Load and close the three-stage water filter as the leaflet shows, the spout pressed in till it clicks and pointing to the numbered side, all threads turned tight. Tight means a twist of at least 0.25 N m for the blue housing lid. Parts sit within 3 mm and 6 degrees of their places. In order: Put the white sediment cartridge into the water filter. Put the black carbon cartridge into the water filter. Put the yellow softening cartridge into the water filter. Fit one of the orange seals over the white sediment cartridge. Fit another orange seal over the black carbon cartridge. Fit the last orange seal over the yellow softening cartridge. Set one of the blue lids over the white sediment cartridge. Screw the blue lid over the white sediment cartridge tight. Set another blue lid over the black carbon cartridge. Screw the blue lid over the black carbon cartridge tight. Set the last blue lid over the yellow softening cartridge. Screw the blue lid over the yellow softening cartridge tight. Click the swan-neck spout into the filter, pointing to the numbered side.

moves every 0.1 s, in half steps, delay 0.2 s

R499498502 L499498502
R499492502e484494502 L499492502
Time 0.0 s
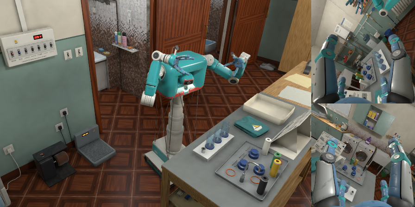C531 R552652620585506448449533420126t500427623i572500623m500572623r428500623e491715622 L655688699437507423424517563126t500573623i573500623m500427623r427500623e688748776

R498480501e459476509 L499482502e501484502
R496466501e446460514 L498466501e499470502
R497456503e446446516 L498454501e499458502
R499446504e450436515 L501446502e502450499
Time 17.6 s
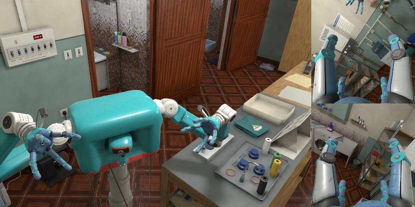C531 R426624388577506437439533428126t500427623i572500623m500572623r428500623e341677412 L539659452427507432434517573126t500573623i573500623m500427623r427500623e582718524

R500504500e491502506 L500504500e500508500
R496516507e481508515 L498518507e501522502
R501534502e478520518 L501534502e501536504
R505544495e480530518 L501542498e501544504
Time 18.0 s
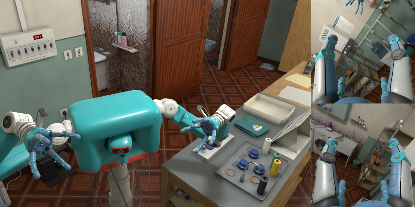C531 R425625389577506437439533428126t500427623i572500623m500572623r428500623e340677414 L539660453427507433434517573126t500573623i573500623m500427623r427500623e582719525

R502540499e483528515 L501540502e501542502
R497528505e485520514 L499528504e502532499
Re489506511 L499510504e502516499
R500500500
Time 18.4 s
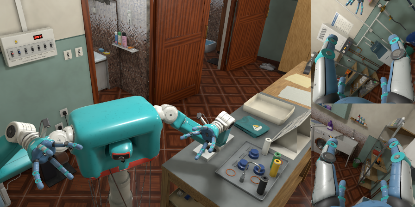C531 R426633388577507437438533428126t500427623i572500623m500572623r428500623e335683417 L539669452427507432434517573126t500573623i573500623m500427623r427500623e582727525

hold
L499500502
hold
R497498505 L498498501
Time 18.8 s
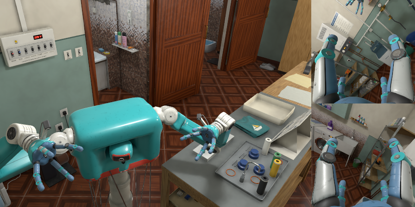C531 R426635388577507437439533428126t500427623i572500623m500572623r428500623e334683418 L540670452427507432434517573126t500573623i573500623m500427623r427500623e582729524

Li503500499r497500499
R498498501 Li511500495r489500495
Li514500492r486500492
Li518500489r483500489
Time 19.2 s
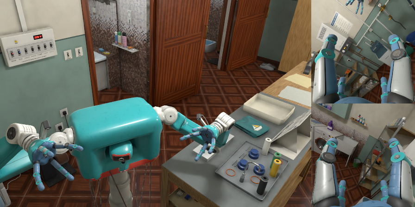C531 R426635388577507437439533428126t500427623i572500623m500572623r428500623e334683418 L539671452427507432434517573126t500573623i575500623m500427623r425500623e582729525

Li513500490r487500490
L498498501i510500493r490500492
hold
Lr497500498
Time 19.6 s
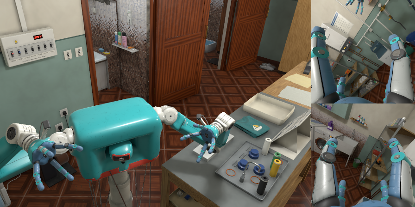C531 R426635388577507437439533428126t500427623i572500623m500572623r428500623e334684418 L539671452427507432434517573126t500573623i592500611m500427623r408500612e582729525

L501498504t500497500m500504500
L517498516510496499500t500488500m500512500
L537502532523492500500t500488500m500512500
R499496504 L558514547533488501500t500490500m500511500
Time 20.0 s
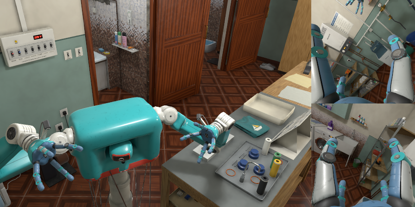C531 R426635388577507437439533428126t500427623i572500623m500572623r428500623e334684418 L540671452427508432434516573126t500570623i596500609m500430623r403500608e582729525

L571526556540484502500t500493500m500511500
L576534561542480503500t500495500m500511500
L577536562542478503500t500495500m500511500
L577536562540478502500t500494500m500511500
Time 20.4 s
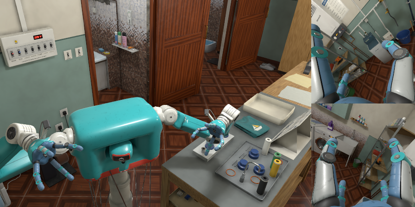C531 R426635388578506437439533428126t500427623i572500623m500572623r428500623e334683418 L551674461433522429427499569101t500558624i596500609m500443624r404500608e586724537

L578534560540476502500t500493500m500511500
L578534560540472502500t500492500m500510500
L577536562538472502500t500492500m500505500
L577536562535470501500t500492500m500504500
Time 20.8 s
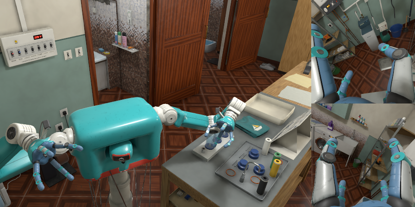C531 R426635388578506437439533428126t500427623i572500623m500572623r428500623e334683418 L568683475444543429417478552080t500550624i596500609m500457624r404500609e586719554

L578536560535468501500e489468559
L578534560533466501500t500495499i499500501m500511498r501500501e486460564
L576534561533466500500i500500499m500501500r500500499e483456562
L576536561531464498500t500497500i500500499m500498500e482456557
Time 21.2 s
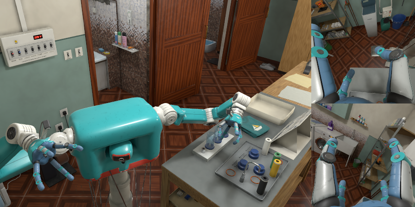C531 R426635388578507437439533428126t500427623i572500623m500572623r428500623e334684418 L586692488460561432409466524065t500541624i596500609m500463624r404500609e583713566

L576536561529462499500i501500499e480460551
L576536561529462499500i501500500r498500498e481462544
L576536561526460497500i500500501r498500498e484472533
L576536559524458496500i499500501r498500498e489482521
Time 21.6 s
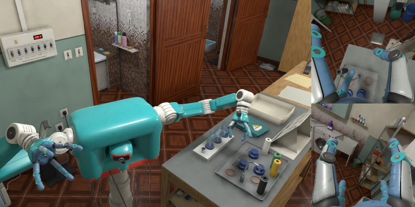C531 R426635388577506437439533428126t500427623i572500623m500572623r428500623e334683418 L605702503479577440408464486060t500537623i596500608m500464623r407500611e579704579

L576536559524458496500
L578536560521458494500r498500498
L576536561519458493500i502500498r498500498
L576538561518456491500r498500498
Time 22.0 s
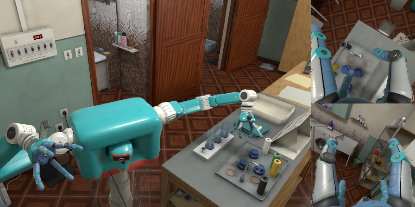C531 R426635388577507437439533428126t500427623i572500623m500572623r428500623e334684418 L623710517498588452417472452060t500537623i594500610m500463623r408500612e577699584

L576538559516456490500r496500496
L577536558514456490500
L576538559513456488500
R500498500 L576538559511456487500
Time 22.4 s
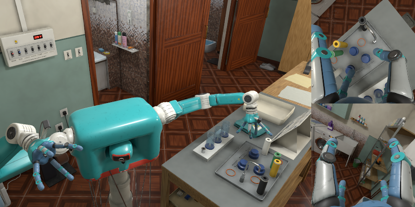C531 R426635388577506437439533428126t500427623i572500623m500572623r428500623e334683418 L640719530517592466436484425060t500537623i594500610m500463623r409500613e575698586

L578538560509456485500
L577536558508456483500
L577536556506456482500
L577538558505458480500
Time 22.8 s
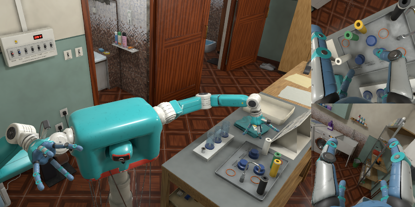C531 R426635388577506437439533428126t500427623i572500623m500572623r428500623e334684418 L658728544535592482464495407060t500537623i594500610m500463623r408500612e576697586

L576538559503458479500
L575538557502458477500
L574538555500460477500
L566532547501466479500
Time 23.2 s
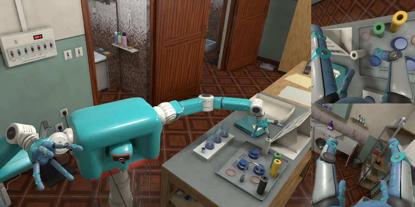C531 R426635388577507437439533428126t500427623i572500623m500572623r428500623e334684418 L675736558551586499496501400060t500537623i594500610m500463623r408500612e579698582

L553524536499474482500
L530512519499484488500
L510504506
hold
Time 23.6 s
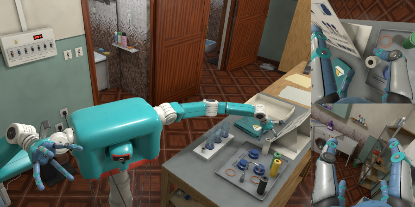C531 R426635388577507437439533428126t500427623i572500623m500572623r428500623e334684418 L687742567561579511517501402060t500537623i594500610m500463623r408500612e583701573

hold
hold
hold
hold
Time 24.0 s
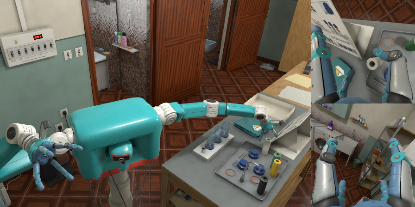C531 R426635388577507437439533428126t500427623i572500623m500572623r428500623e334684418 L689743568562578513520500402060t500537623i594500610m500463623r408500612e584702572

L500496500
hold
hold
hold
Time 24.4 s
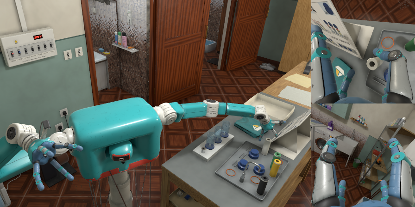C531 R426635388577507437439533428126t500427623i572500623m500572623r428500623e334683418 L689743568562578513520500402060t500537623i594500610m500463623r408500612e584702572

L495516503t500495500i502500498m500505500
L491538506
L489556507t500494500m500505500e490536503
L489562505t500494500m500505500
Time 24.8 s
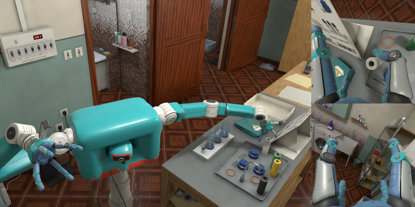C531 R426635388577507437439533428126t500427623i572500623m500572623r428500623e334683418 L688746568562578513520500402056t500534623i594500610m500465623r408500612e584702572

L492554502t500494500m500505500
L497540503501500502500t500494500m500505500
L498520501t500494500m500505500
Lt500494500m500505500
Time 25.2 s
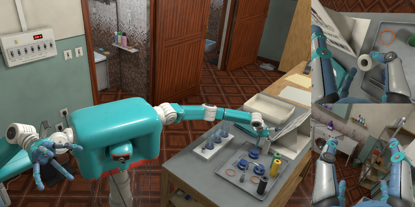C531 R426635388577506437439533428126t500427623i572500623m500572623r428500623e334683418 L686758569562578513520500402042t500527623i594500610m500471623r408500612e582709572

Lt500494500m500505500
Lt500498499m500502499
Lt500493496i501500499m500512495r497500497
Lt500487493i498500501m500521490r499500500
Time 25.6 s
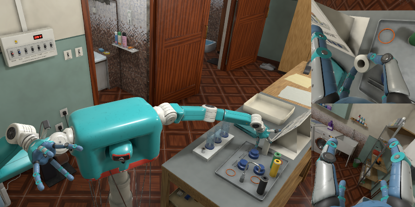C531 R426635388577506437439533428126t500427623i572500623m500572623r428500623e334683418 L686760569561578513520500402034t500522624i594500610m500474624r408500612e582710571

L501494502t500483491i496500504m500525487r502500502
L495478505i495500504m500524488r504500503
L487460512i496500503r505500504
L467454525500502500500i496500503r505500504
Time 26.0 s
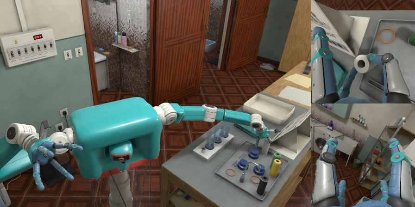C531 R426635388577507437439533428126t500427623i572500623m500572623r428500623e334683418 L686759569561578513520500402031t500521623i590500614m500476622r409500613e582710571

L449454540500504500500r504500503e453482579
L435452552500504500500
L430450556498504501500
L429448554498504501500
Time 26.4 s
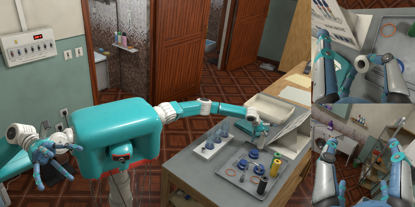C531 R426635388577507437439533428126t500427623i572500623m500572623r428500623e334683418 L678750575562578512518500402031t500521622i586500617m500476622r414500617e576706583

L429448554500504500500e433500561
L431448551502504499500e434526547
L431450553500504500500e436542533
L432450555500504500500e441540526
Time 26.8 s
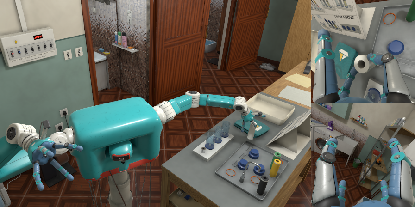C531 R426635388577507437439533428126t500427623i572500623m500572623r428500623e334683418 L662739587562578509515500401031t500520622i586500617m500476622r415500618e561703600

L429452554500504500500e445534521
L429452554e450530515
L431450553500504500500e455528510
L433452551e464528505
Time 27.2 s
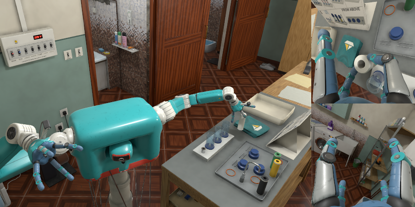C531 R426635388577507437439533428126t500427623i572500623m500572623r428500623e334683418 L646728598563578508512500401031t500520622i586500617m500476622r415500618e547711606

L436456548501504502500e465516507
L448478539
L462498529500502500500
L479504516
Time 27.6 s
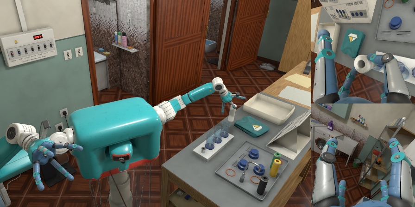C531 R426635388577507437439533428126t500427623i572500623m500572623r428500623e334683418 L633720608563578506509500400031t500520622i586500617m500476622r415500618e538716608

hold
hold
hold
L502510499
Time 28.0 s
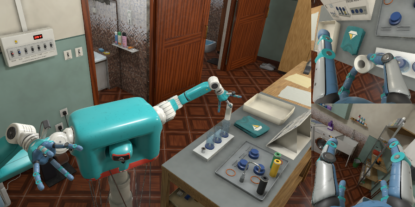C531 R426635388577506437439533428126t500427623i572500623m500572623r428500623e334683418 L628720612563578505508500400031t500520622i586500617m500476622r415500618e533717609

L502524499501500502500
L501530498
L501528498
L501526498
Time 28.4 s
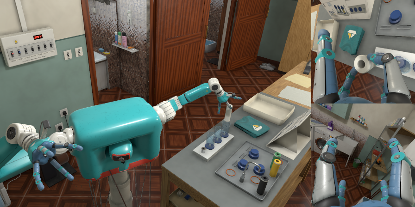C531 R426635388577506437439533428126t500427623i572500623m500572623r428500623e334683418 L628723612562578506509500400031t500520622i586500617m500476622r415500618e533718609

L500522500
L500512500
hold
hold
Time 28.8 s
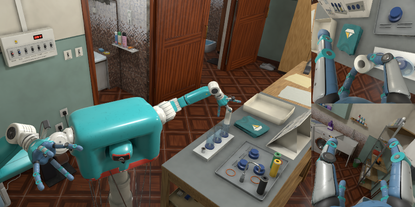C531 R426635388577506437439533428126t500427623i572500623m500572623r428500623e334683418 L629729612562578505508500400031t500520622i586500617m500476622r415500618e531721608

hold
L500520500e498518492
L498546501e490532486
L498562501e485536483
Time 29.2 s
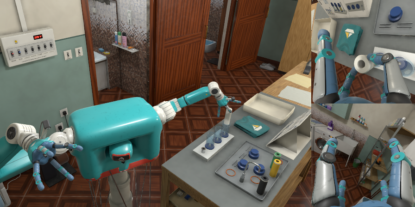C531 R426635388577506437439533428126t500427623i572500623m500572623r428500623e334683418 L629729612562578506508500400031t500520622i586500617m500476622r415500618e531721608

L500568500e485536483
L500566500
L500556500
L500542500
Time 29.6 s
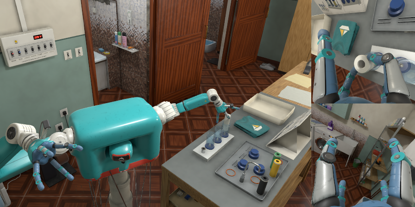C531 R426635388577507437439533428126t500427623i572500623m500572623r428500623e334683418 L629744612562578506509500400031t500520622i586500617m500476622r415500618e529729604

L498530501
L498514501
hold
L500498500
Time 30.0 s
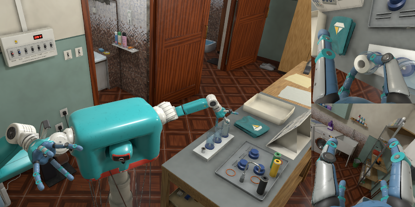C531 R426635388577507437439533428126t500427623i572500623m500572623r428500623e334683418 L629753612562578506509500400031t500520622i586500617m500476622r415500618e527733602

hold
Lt500488494i499500500m500518492
L500496500t500496498m500507498
L500492500t500501500i501500500m500499500
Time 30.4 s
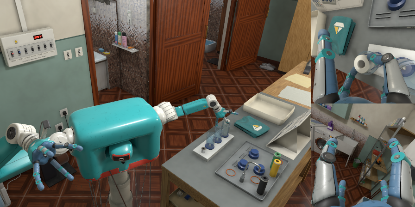C531 R426635388577506437439533428126t500427623i572500623m500572623r428500623e334683418 L629753612562578506509500400031t500521622i585500617m500476622r415500618e526733602

L500476500t500502500m500498500
L500458500t500503500m500497500e510486508
L502438491501502502500t500504500m500496500e518476512
L504428476501504504500t500512500i505500496m500489500r495500496e524466514
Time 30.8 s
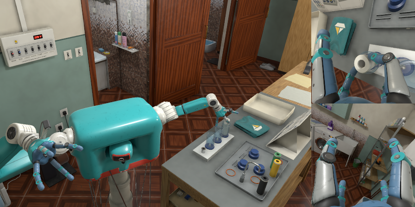C531 R426635388577507437439533428126t500427623i572500623m500572623r428500623e334684418 L629750612562578506509500400036t500523623i586500617m500474623r415500618e527732603

L508440446502508506500t500511500i508500494m500491500r492500494e531470508
L513462418502512508500t500508500i508500494r494500495e539480500
L518482402503512510500i506500495r495500496e544490493
L517494398503512510500r497500497e546496486
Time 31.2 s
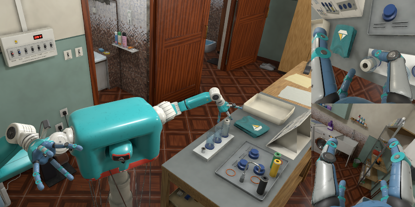C531 R426635388577506437439533428126t500427623i572500623m500572623r428500623e334683418 L630737603560580504504501400056t500534623i591500613m500465623r412500615e532726605

L516498396502512508500t500501500i502500498r496500497e549498481
L516500396502514508500i503500497e550496478
L516500396502514508500e555494475
L517498398502514508500r497500497e556492471
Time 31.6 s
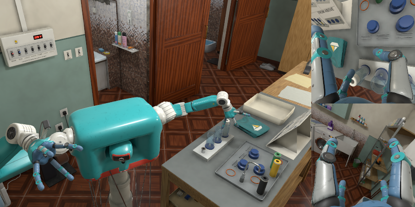C531 R426635388577506437439533428126t500427623i572500623m500572623r428500623e334683418 L633736580555584500494504400059t500536623i593500611m500464623r410500614e542725602

L517498398500512508500r497500497e559490466
L517498398500512508500r497500497e561488463
L515500399502514508500r496500496e560488459
L516498396502514506500
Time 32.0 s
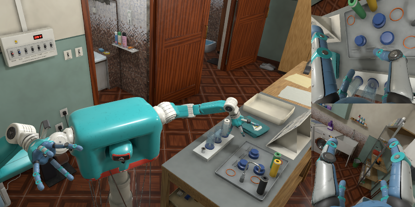C531 R426635388577506437439533428126t500427623i572500623m500572623r428500623e334683418 L637736558549587496485504401060t500537623i594500611m500464623r408500612e555723596

L516498396500514506500
L515500399500514508500
L515498399500514508500e554484440
L516498396500514506500
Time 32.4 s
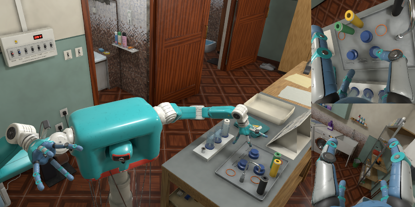C531 R426635388577506437439533428126t500427623i572500623m500572623r428500623e334683418 L641736535544590492474504404060t500537623i594500611m500464623r408500612e568719586

L516498396500514506500
L516498396500514506500
L516500396498514507500e540486423
L515508399498514507500e532496419
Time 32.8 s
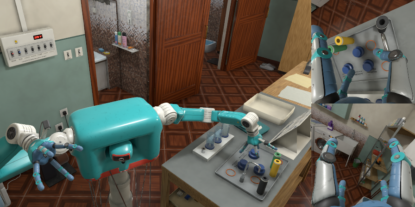C531 R426635388577507437439533428126t500427623i572500623m500572623r428500623e334683418 L644737512538592489464504407060t500537623i594500611m500464623r408500612e580714573

L512532412500514506500e520510428
L510552429499514504500
L505562457499510502500
L501556481499506502500
